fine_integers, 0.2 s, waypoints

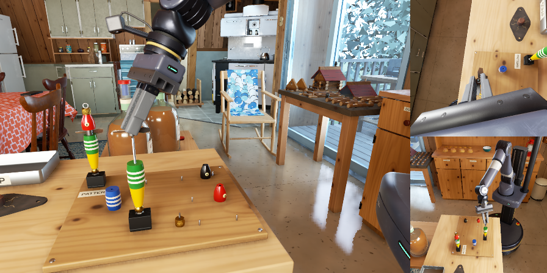R 595 79 201, 32 38 -87, 76 -64 0, 12. Camera 355 448 320, 27 -91 -31, -96 -29 0
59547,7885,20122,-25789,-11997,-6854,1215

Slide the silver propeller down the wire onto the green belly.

59481,7957,18557,-25791,-11994,-6855,39
